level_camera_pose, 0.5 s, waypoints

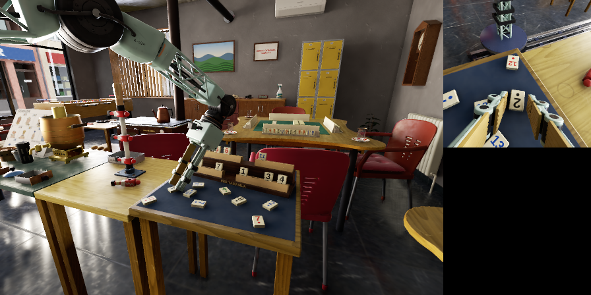R -164 339 692, -49 80 -36, -59 0 80, 42. Base. Camera 370, 0 29 96, 100 1 0
R459585423451580464441500580042 B500500500

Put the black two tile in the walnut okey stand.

R459585423451580464441500580024
